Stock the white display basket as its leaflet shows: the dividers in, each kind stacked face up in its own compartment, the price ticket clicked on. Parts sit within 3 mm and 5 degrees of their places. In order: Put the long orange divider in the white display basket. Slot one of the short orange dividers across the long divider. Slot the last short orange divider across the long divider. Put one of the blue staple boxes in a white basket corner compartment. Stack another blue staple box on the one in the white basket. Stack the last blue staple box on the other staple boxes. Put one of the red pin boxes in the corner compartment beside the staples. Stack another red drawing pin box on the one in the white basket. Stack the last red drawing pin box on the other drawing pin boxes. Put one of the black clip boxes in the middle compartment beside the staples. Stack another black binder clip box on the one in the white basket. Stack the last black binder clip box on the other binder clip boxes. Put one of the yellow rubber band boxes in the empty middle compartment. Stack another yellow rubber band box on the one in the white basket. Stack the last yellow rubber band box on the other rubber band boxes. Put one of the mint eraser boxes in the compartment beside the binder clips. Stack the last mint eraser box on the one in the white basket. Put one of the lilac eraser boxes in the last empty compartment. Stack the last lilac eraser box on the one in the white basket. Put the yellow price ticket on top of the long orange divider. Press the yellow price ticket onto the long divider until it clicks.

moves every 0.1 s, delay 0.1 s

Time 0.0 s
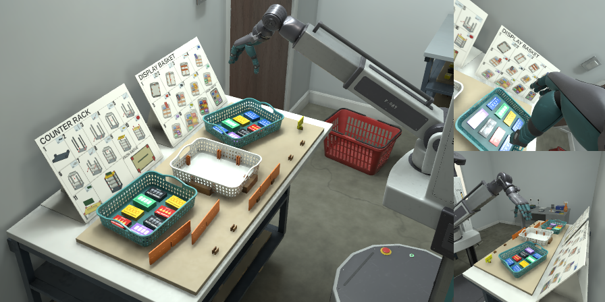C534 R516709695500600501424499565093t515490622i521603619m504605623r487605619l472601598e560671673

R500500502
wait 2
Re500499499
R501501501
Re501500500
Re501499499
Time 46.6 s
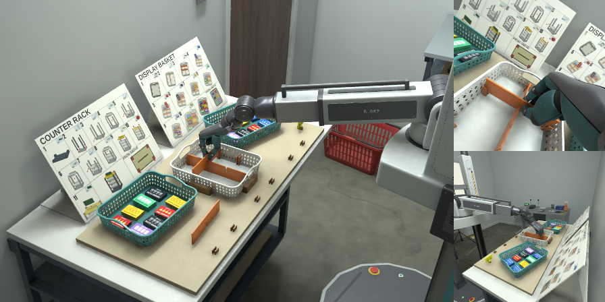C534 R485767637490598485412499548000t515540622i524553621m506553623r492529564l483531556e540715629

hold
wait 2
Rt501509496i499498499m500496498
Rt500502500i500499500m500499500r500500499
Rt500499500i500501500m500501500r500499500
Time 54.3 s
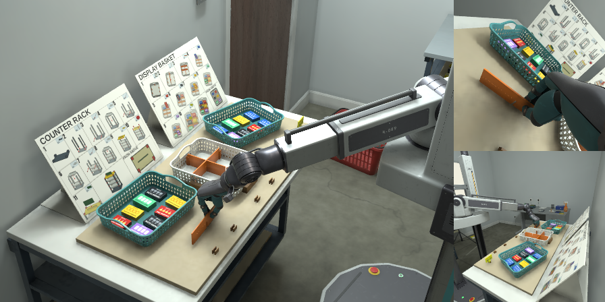C534 R488773568500600500410500544000t515540621i523553621m506553622r491530574l483531565e539718567

Rr500499496l501499496
Rr500499496l500499496
R500494501t501513495r500499496
R500487501r500499496
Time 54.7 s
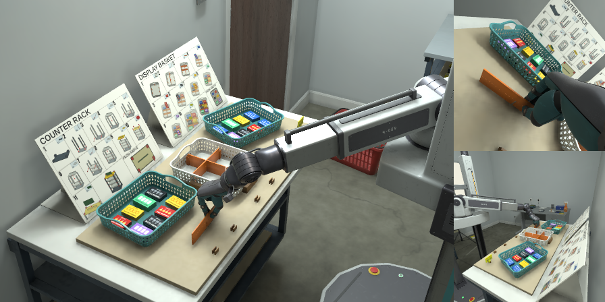C534 R488772568500600500410500544000t515540621i523553621m506553622r492529570l484530559e539718567

R500474501r500500496l500501499
R500461502
R500456504
R501458507r500500497
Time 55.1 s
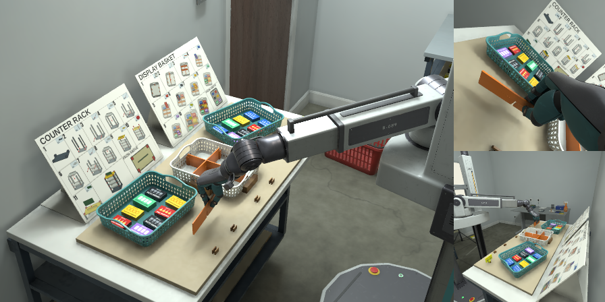C534 R489759568500600500410500544000t515540621i523553621m506553622r492528567l483531557e539709567

R504469519
R507482535500501500500
R510492547
R512499553500501500500
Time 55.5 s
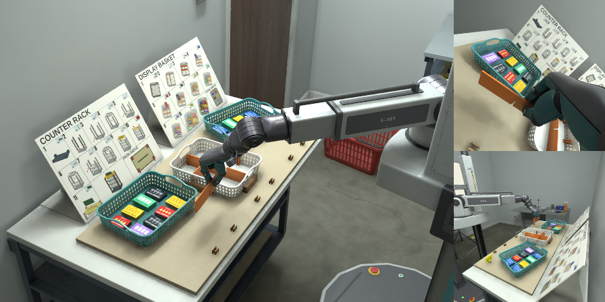C534 R491748578500600500411500545000t515540621i523553621m506553622r492528565l483531557e541698573

R513502556500502500500
R513503556
R513502555500501500500
R513502555500502500500
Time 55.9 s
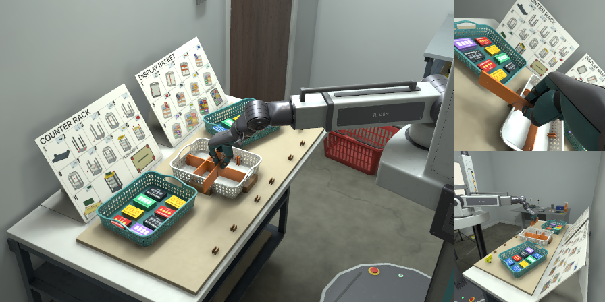C534 R497749602500600500411500546000t514540621i523553621m506553622r492528565l483531557e547698593

R512503555
R512506553
R510511543501501500500
R507517531
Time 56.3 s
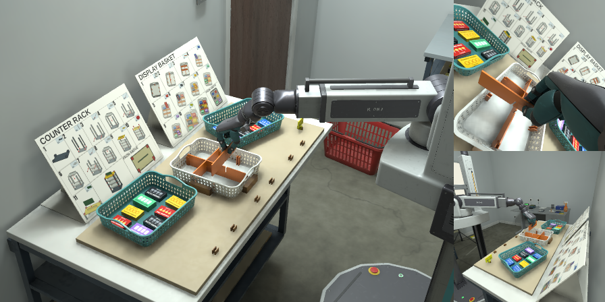C534 R502751625500600500412500548000t514540621i523553621m506553622r492528565l483531557e553699611

R503517518
R501514507500501500500
R500508502
R500503501
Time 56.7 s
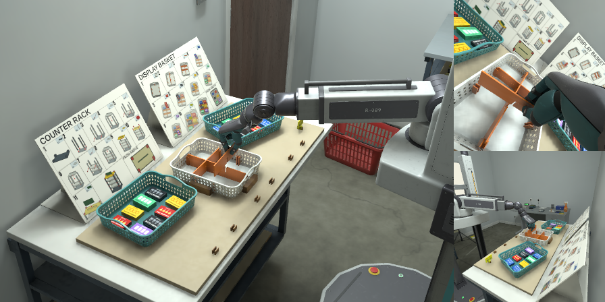C534 R504758631500600500413500549000t514540621i523553621m506553622r492528565l483531557e555705618

hold
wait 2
R500501501
R501503500500501501500
R501504499499503502500
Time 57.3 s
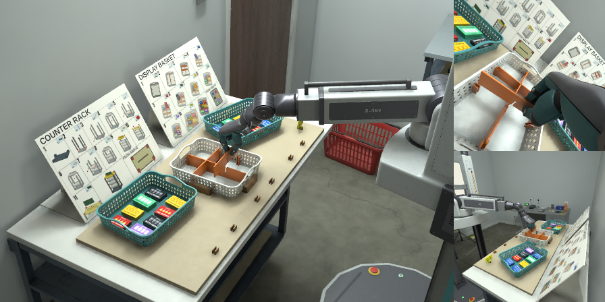C534 R504758631500600500413500549000t514540621i523553621m506553622r492528565l483531557e555706618

R501504499
R500505500
R500506501
R500506502
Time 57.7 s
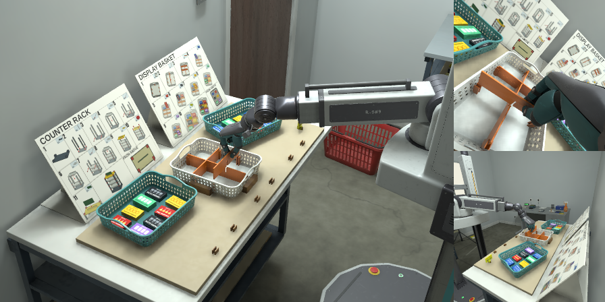C534 R504760630498600499414498551000t514540621i523553621m506553622r492528565l483531557e556708617

R500506502
R500505501
R500505501i499495498r500501497l501500500
R500505501
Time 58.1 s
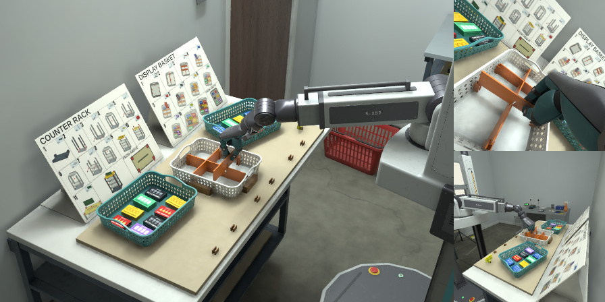C534 R504763630498600499414499551000t514540621i523553621m506553622r492528565l483531557e555710617

R500506502
R500506502
R500506501
R500505501
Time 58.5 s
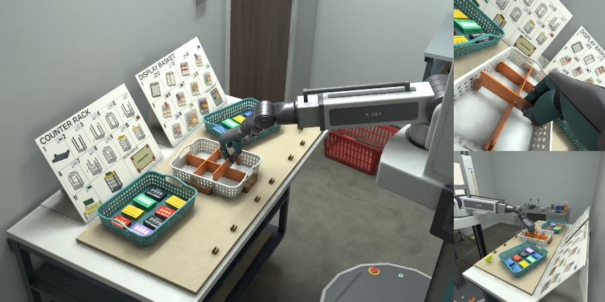C534 R504765630498600499414499551000t514540621i523553621m506553622r492529564l483531556e555712617

R500505501
R500505501
R500505501
R500506501
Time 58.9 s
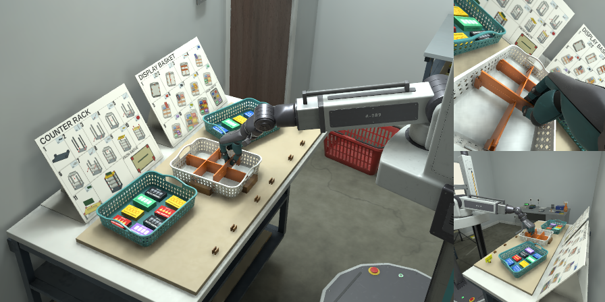C534 R504768630498600499414498551000t514540621i523553621m506553622r492529564l483531556e555714617

R500506501
R500506501
R501505501
R501505502
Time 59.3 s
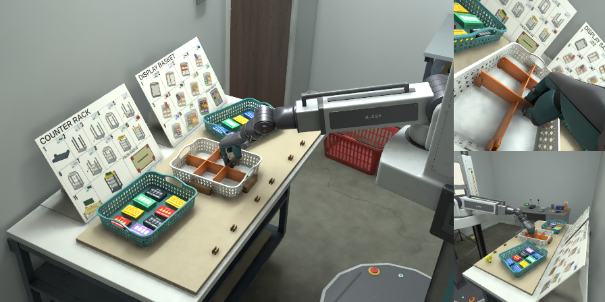C534 R504770630498600499414499551000t515540621i523553621m506554622r492529564l483531556e555716617

R500505502
R500503501
hold
hold
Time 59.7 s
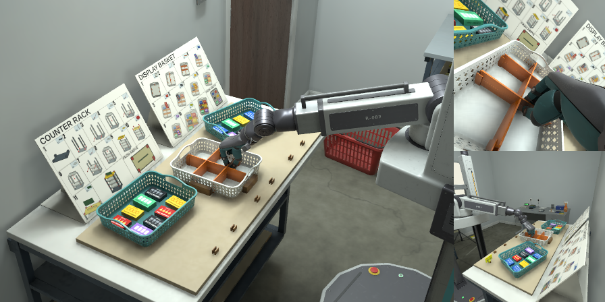C534 R504772630498600499414498551000t515540621i523553621m506554622r492529564l483531556e555718617

hold
Rt501507497i500498499m500497498r500500499
Rt500501500i500501500m500501500r500500501l501500500
Rt500499500r499500500l499500500
Rr500500499l499500500
Rt500499500i500501500m500501500r500500499l500500501
Rt500499500l501500500
Rt500495500i500505501m500505500r500500501l501500501
Rt500494500i500507502m500506500r500500505l500499505
Rt501496500r499501509l500500509
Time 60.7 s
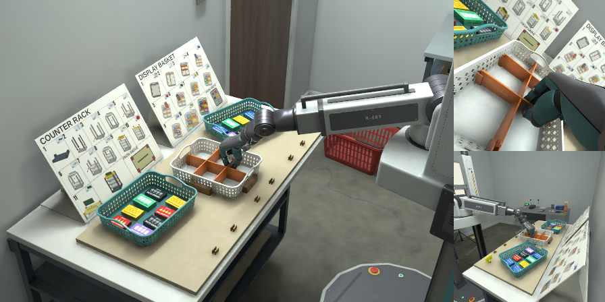C534 R504772630498600499414499551005t514537622i524556621m506557623r492529565l483531556e555718617

Rl500500507
Rr499502506l499502509
Rr500501503
Rr500501503
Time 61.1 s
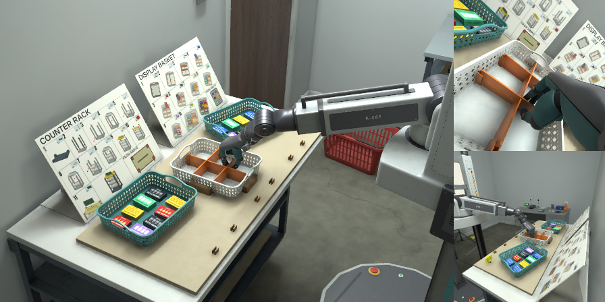C534 R504772630498600499414499551014t515533622i524562623m506562623r491530574l483531565e555718617

hold
Rr500500501l500501502
R500498501r500500501
R500494501
R500486501
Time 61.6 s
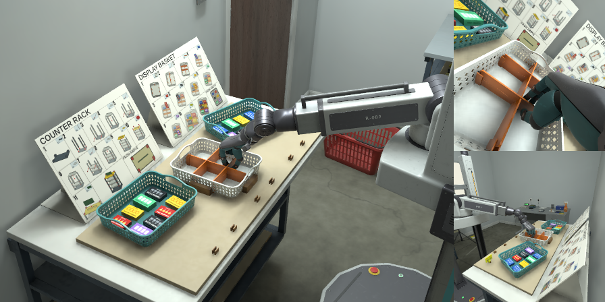C534 R504772630498600499414499551014t515533622i524562623m506562623r491531578l481532570e555717617

R499476502
R500472501
R500474501
R500480501
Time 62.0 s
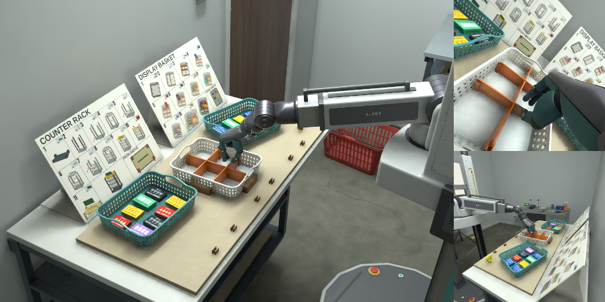C534 R504763630498600499414498551014t515533622i524562623m506562623r491531578l481533570e555710617

R500486502
R500492502
hold
hold
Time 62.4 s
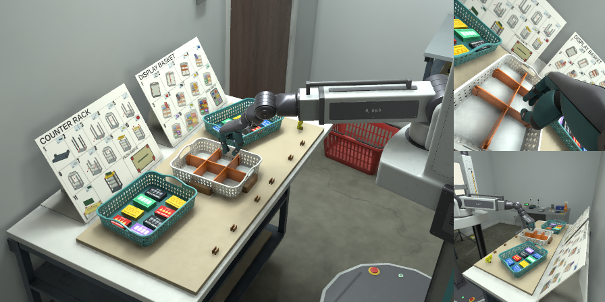C534 R504757630498600499414498551014t515533622i524562623m506562623r491531578l481533570e556705617

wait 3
Rt500496502i500507501m500498499
Rt499483503i498520501m499491494
R500500501t500471502i497532498m499480480
Rt500464499i494533495m499480471
